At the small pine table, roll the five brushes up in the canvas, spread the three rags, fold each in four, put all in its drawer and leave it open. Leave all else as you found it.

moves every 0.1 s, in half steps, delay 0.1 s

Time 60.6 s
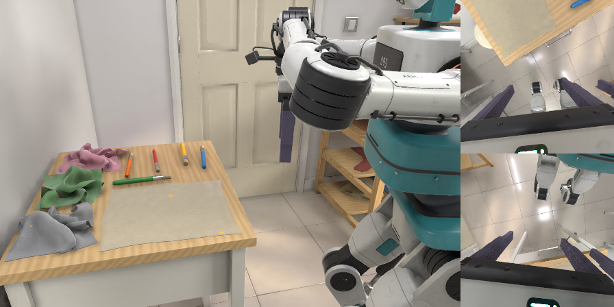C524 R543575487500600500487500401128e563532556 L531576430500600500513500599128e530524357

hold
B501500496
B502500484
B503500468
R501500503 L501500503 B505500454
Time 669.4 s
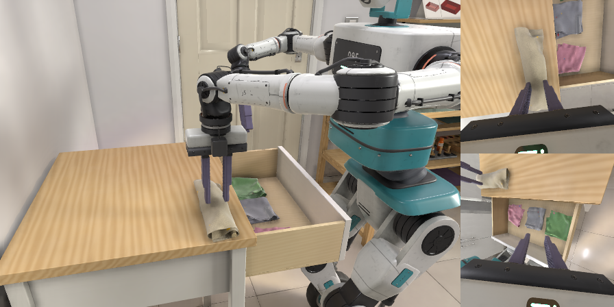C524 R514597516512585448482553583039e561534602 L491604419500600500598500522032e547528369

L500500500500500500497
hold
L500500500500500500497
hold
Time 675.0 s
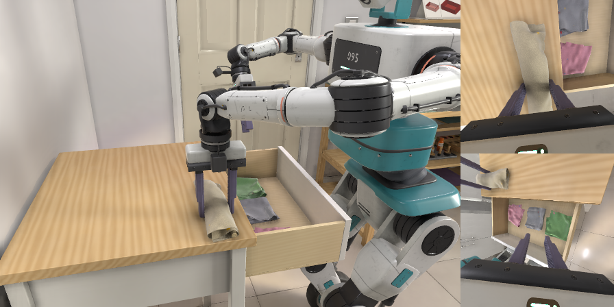C524 R514597516512585448482553583039e561534602 L490614419500600500598500522060e546532370

hold
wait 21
L500500500500500500497
hold
hold
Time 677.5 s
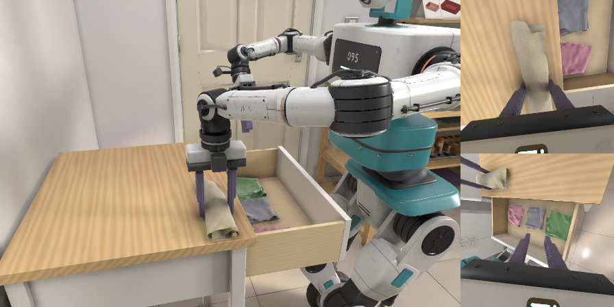C524 R514597516512585448482553583039e561534602 L490614419500600500598500522058e546532370

hold
hold
hold
hold
hold
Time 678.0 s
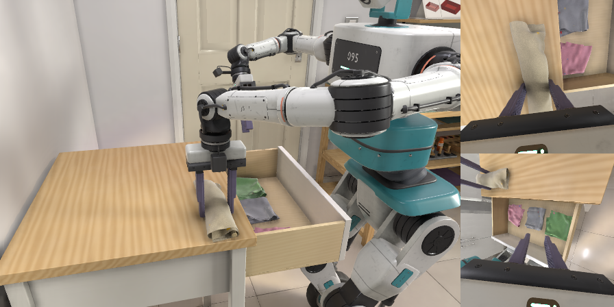C524 R514597516512585448482553583039e561534602 L490614419500600500598500522058e546532370

hold
hold
hold
hold
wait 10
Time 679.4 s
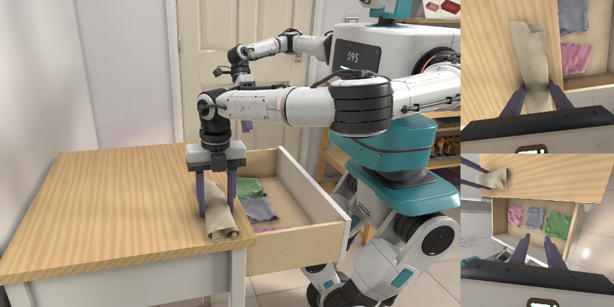C524 R514597516512585448482553583039e561534602 L490614419500600500598500522058e546532370

hold
hold
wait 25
L500498500
hold
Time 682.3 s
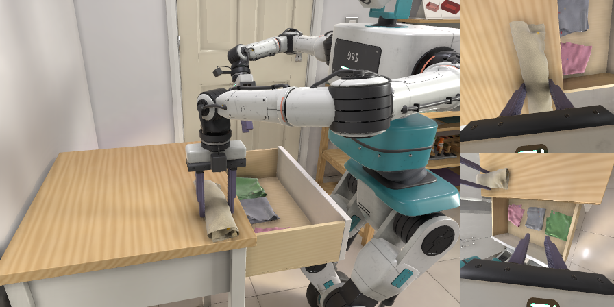C524 R514597516512585448482553583039e561534602 L490614419500600500598500522058e546532370

L500496500
L500494500
L501494498
L501494498500500500497
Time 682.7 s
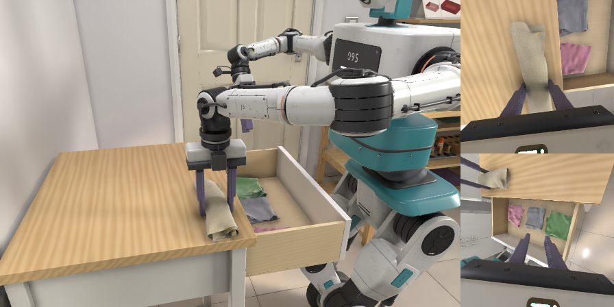C524 R514597516512585448482553583039e561534602 L490613419500600500598500522056e546532370

L500492500
L500490500
L500490500
L502488501500500500497
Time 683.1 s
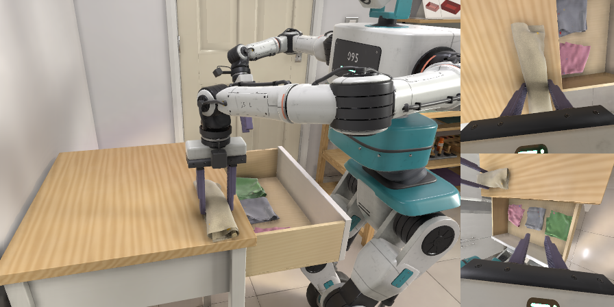C524 R514597516512585448482553583039e561534602 L490611419500600500598500522053e546531370

L502486501
L502488501500500500497
L502492501
L500496500501500498497
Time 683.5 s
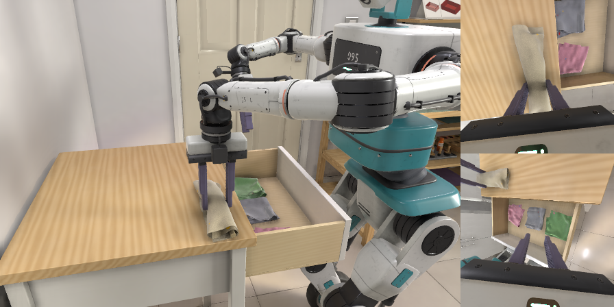C524 R514597516512585448482553583039e561534602 L491608419500600500598500522047e547530369

hold
L500502500500500500497
hold
L500500500500500500497
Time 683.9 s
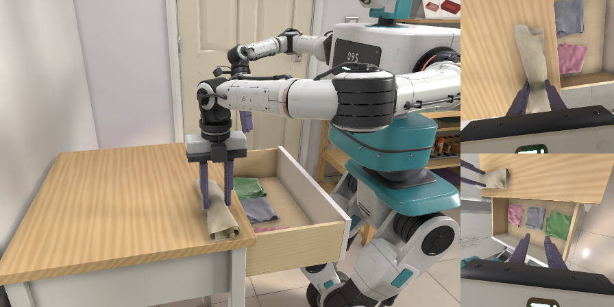C524 R514597516512585448482553583039e561534602 L491608419500600500598500522041e547530370

L500500500
L500500500500500500497
hold
L500500500500500500497
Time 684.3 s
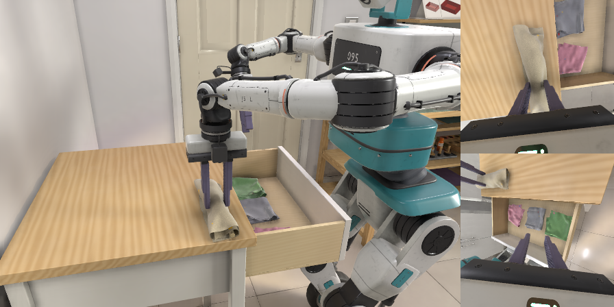C524 R514597516512585448482553583039e561534602 L491608419500600500598500522036e547530370

hold
L500502500500500500497
hold
L500502500500500500497
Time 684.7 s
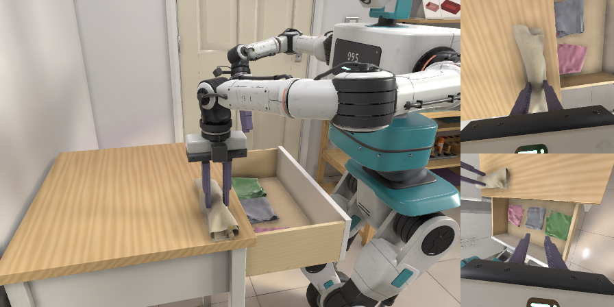C524 R514597516512585448482553583039e561534602 L491608419500600500598500522032e547530370

hold
hold
hold
hold
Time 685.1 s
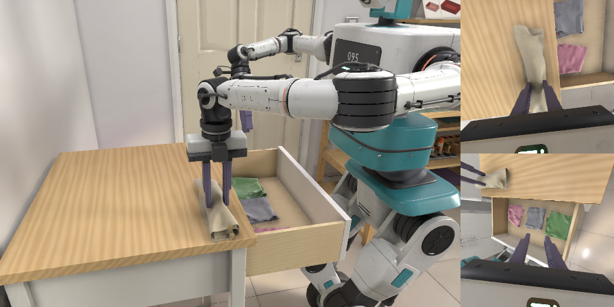C524 R514597516512585448482553583039e561534602 L491608419500600500598500522031e547530370

hold
hold
hold
hold
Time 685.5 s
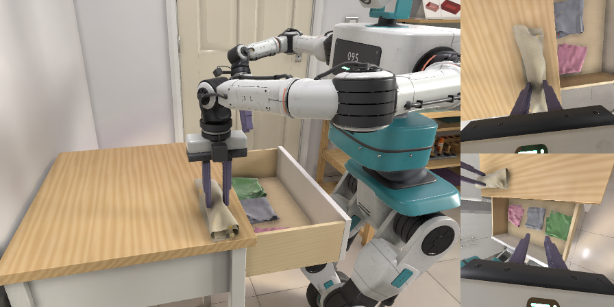C524 R514597516512585448482553583039e561534602 L491608419500600500598500522031e547530370

hold
hold
hold
hold
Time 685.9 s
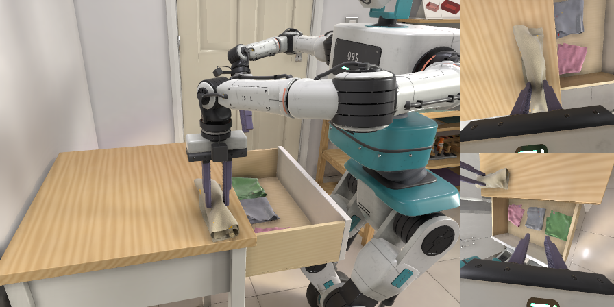C524 R514597516512585448482553583039e561534602 L491608419500600500598500522031e547530370

hold
hold
hold
hold
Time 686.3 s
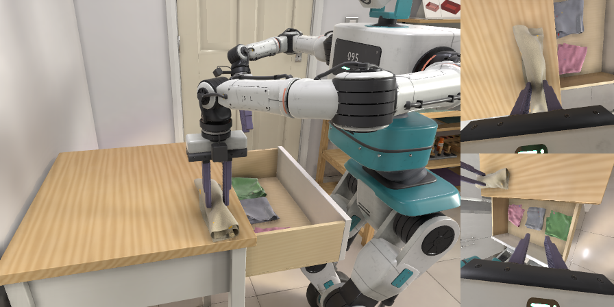C524 R514597516512585448482553583039e561534602 L491608419500600500598500522031e547530370

hold
hold
hold
hold
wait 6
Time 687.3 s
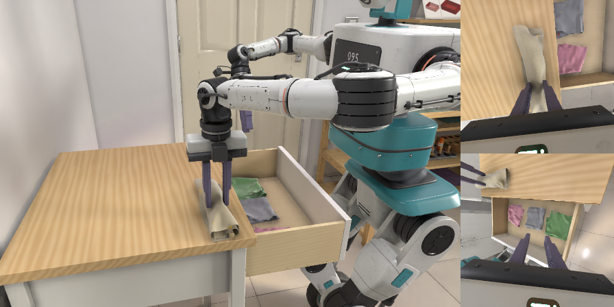C524 R514597516512585448482553583039e561534602 L491608419500600500598500522031e547530370

hold
hold
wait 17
L500502500
L500498500
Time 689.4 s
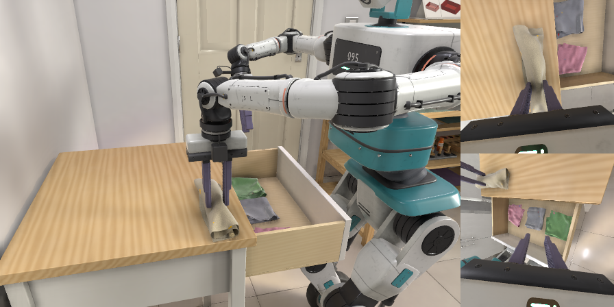C524 R514597516512585448482553583039e561534602 L491608419500600500598500522031e547530370

L498496499500500500497
L499496497
L500496500
L500496500500500500497
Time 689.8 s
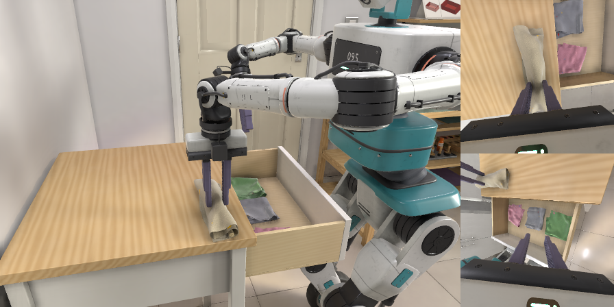C524 R514597516512585448482553583039e561534602 L491607419500600500598500522028e547530369

L500496500500500500497
L500498500500500500497
L500500500500500500497
L500500500500500500497
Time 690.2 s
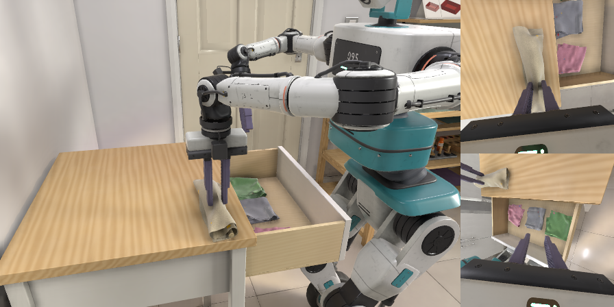C524 R514597516512585448482553583039e561534602 L491606419500600500598500522022e547529369

hold
L500500500500500500497
hold
L498500499500500500497
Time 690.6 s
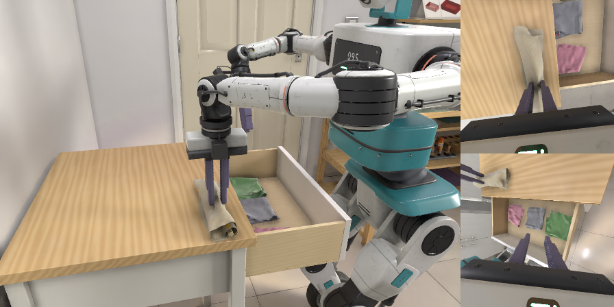C524 R514597516512585448482553583039e561534602 L491606419500600501598500522018e547529369

hold
L500502500499500502497
hold
L500500500500500500497
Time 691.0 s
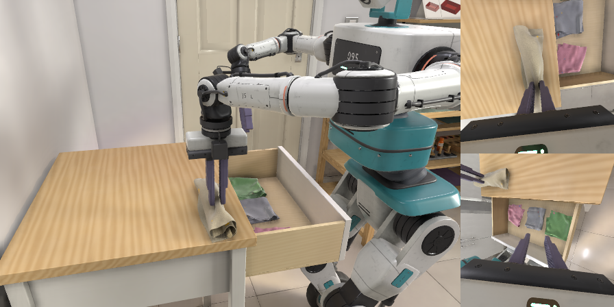C524 R514597516512585448482553583039e561534602 L491606419500600500598500522014e547529369

hold
L500502500500500500497
hold
hold
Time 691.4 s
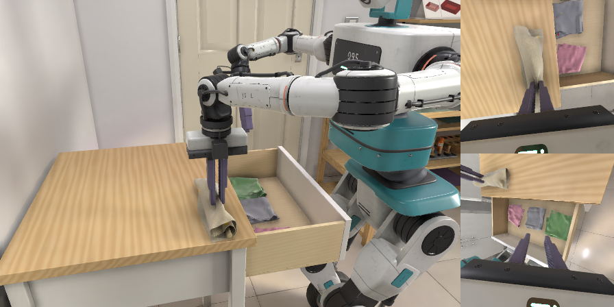C524 R514597516512585448482553583039e561534602 L491606419500600500598500522010e547529369

hold
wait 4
L500500500
L500498500
L500496500
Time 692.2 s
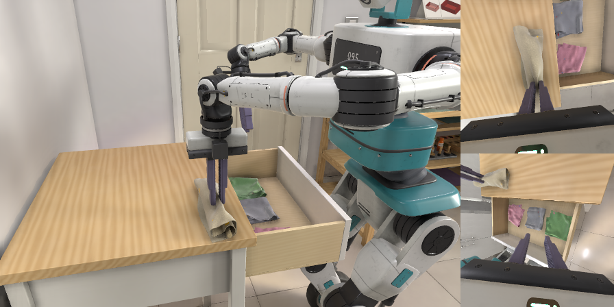C524 R514597516512585448482553583039e561534602 L491606419500600500598500522010e547529369

L500492500
L502488501
L502488501
L502488501500500500497
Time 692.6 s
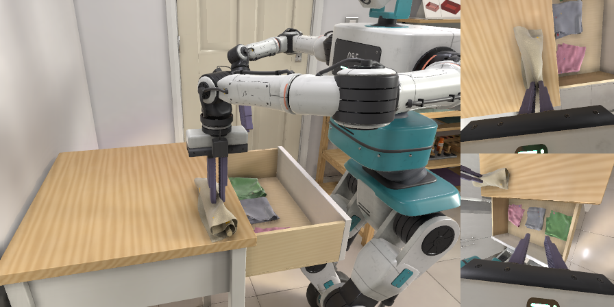C524 R514597516512585448482553583039e561534602 L491605419500600500598500522010e547528369

L502488501
L502488501
L503490499
L503494499
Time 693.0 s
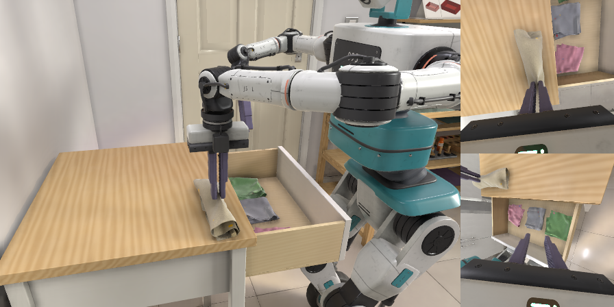C524 R514597516512585448482553583039e561534602 L492602419500600500598500522008e547527369

L500496500500500500497
hold
hold
hold
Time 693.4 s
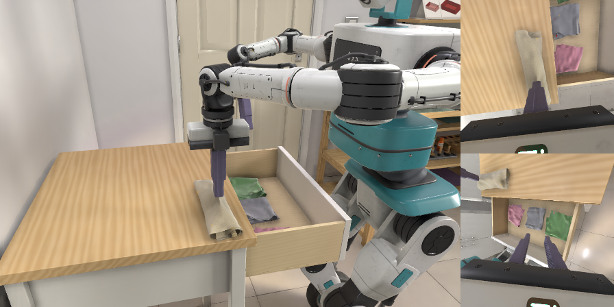C524 R514597516512585448482553583039e561534602 L492601419500600500598500522000e547527369

hold
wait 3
L499500502500500500520
L497502505500500500540
L497504510500500500540
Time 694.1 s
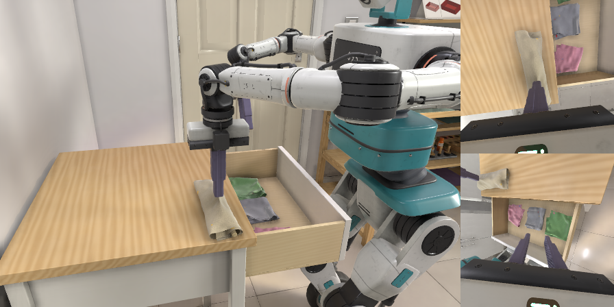C524 R514597516512585448482553583039e561534602 L492601419500600500598500522000e547527369

L495506511500500500540
L495506509500500500540e494496510
L494508506500500500540
L498510503500500500525
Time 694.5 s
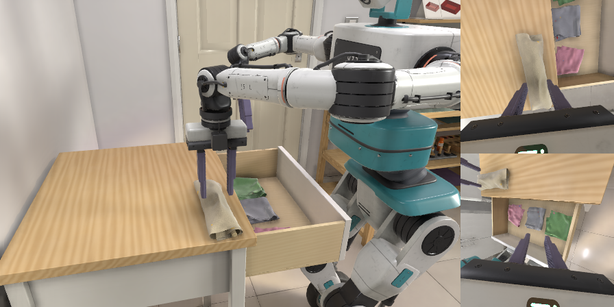C524 R514597516512585448482553583039e561534602 L491602421500600500598500522053e546527371

L502516501
L500520500
L500522500
L500524500
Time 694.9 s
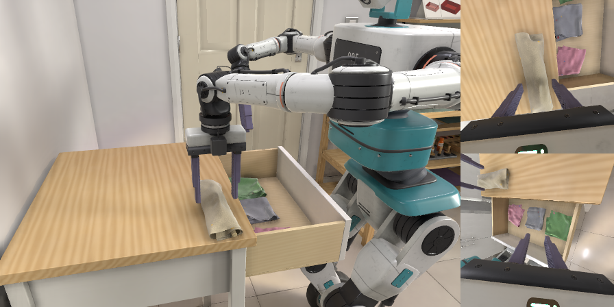C524 R514597516512585448482553583039e561534602 L490605422500600500598500522078e546528371

L500526500
L500524500
L500520500
L500514500
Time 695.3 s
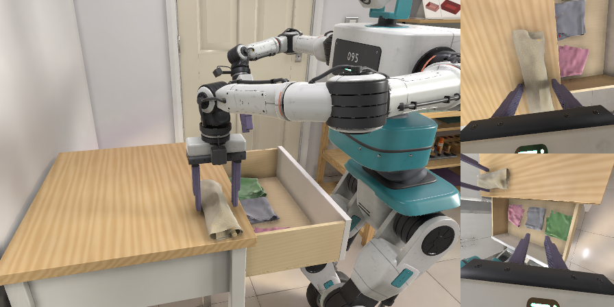C524 R514597516512585448482553583039e561534602 L490611422500600500598500522078e545531372

L500510500
L500506500
hold
hold
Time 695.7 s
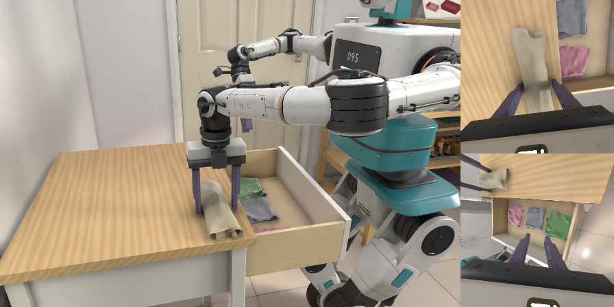C524 R514597516512585448482553583039e561534602 L490613422500600500598500522078e545533372

L500500500500500500497
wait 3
L500500500500500500497
hold
L500500500500500500497
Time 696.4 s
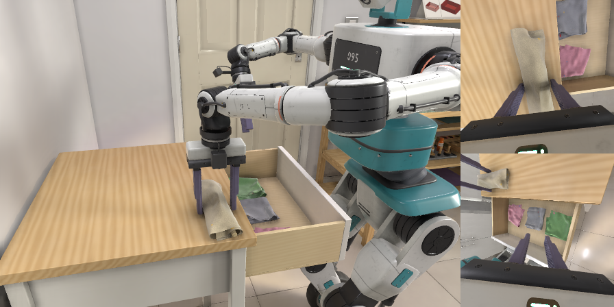C524 R514597516512585448482553583039e561534602 L490613422500600500598500522072e545533372

hold
L500500500500500500497
hold
L500500500500500500497
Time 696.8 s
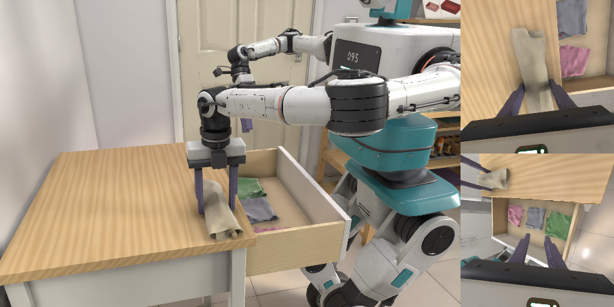C524 R514597516512585448482553583039e561534602 L490613422500600500598500522065e545533372

hold
L500500500500500500497
hold
L500500500500500500497
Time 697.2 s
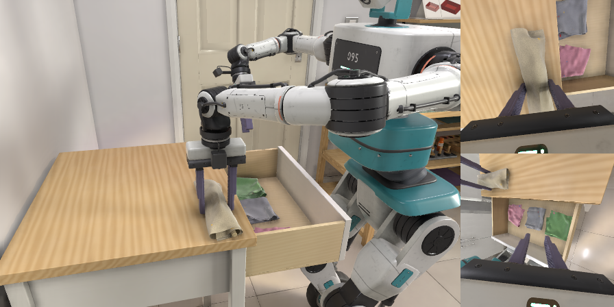C524 R514597516512585448482553583039e561534602 L490613422500600500598500522059e545533372

hold
L500500500500500500497
hold
L500500500500500500497
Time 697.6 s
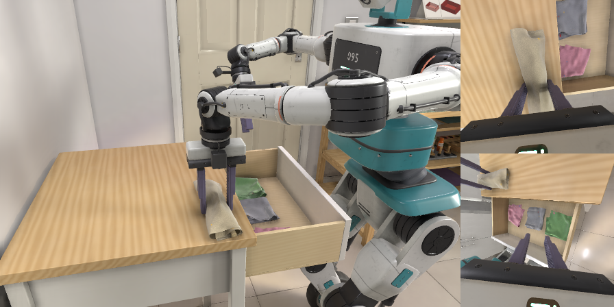C524 R514597516512585448482553583039e561534602 L490613422500600500598500522054e545533372

hold
L500500500500500500497
hold
L500500500500500500497
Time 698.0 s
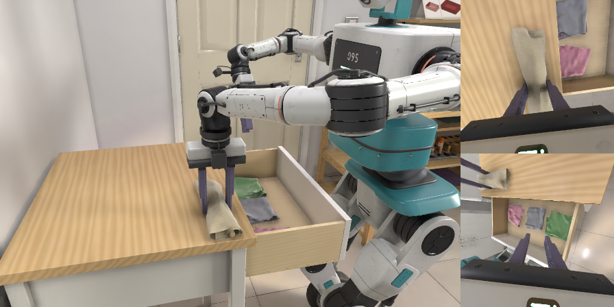C524 R514597516512585448482553583039e561534602 L490613422500600500598500522048e545533372

hold
L500500500500500500497
hold
hold
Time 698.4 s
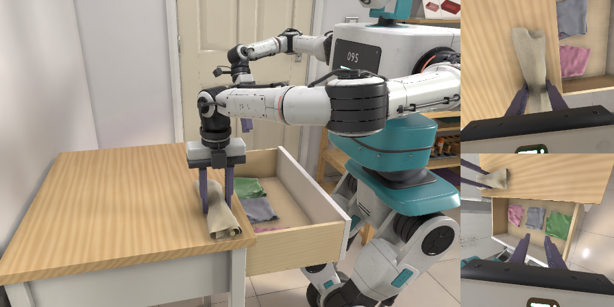C524 R514597516512585448482553583039e561534602 L490613422500600500598500522045e545533372

hold
hold
hold
hold
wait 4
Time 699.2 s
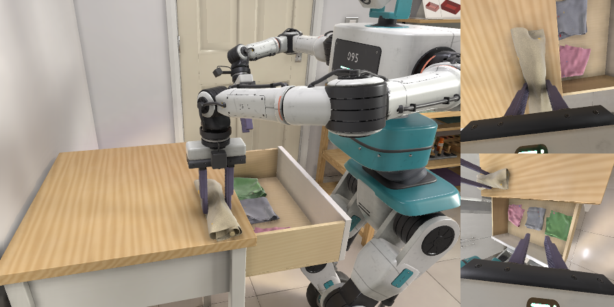C524 R514597516512585448482553583039e561534602 L490613422500600500598500522045e545533372

hold
hold
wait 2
L500498500
hold
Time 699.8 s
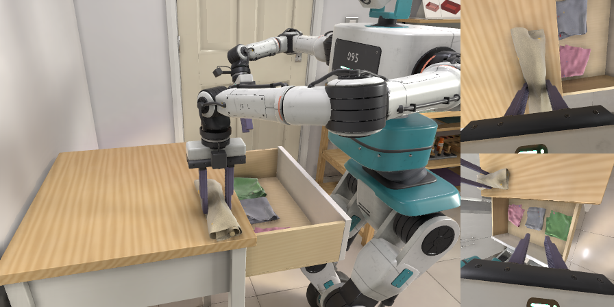C524 R514597516512585448482553583039e561534602 L490613422500600500598500522045e545533372

L500496500
L500496500
L500494500500500500497
L500494500
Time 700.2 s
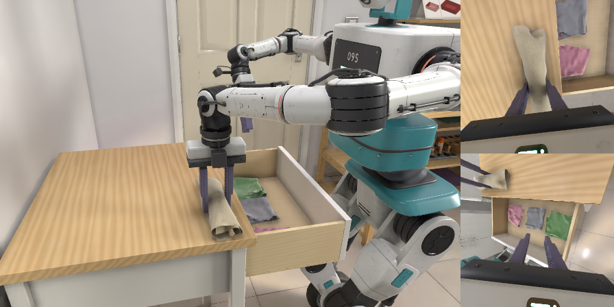C524 R514597516512585448482553583039e561534602 L490612422500600500598500522043e545532372

L500494500
L500496500
L500496500
L500494500500500500497
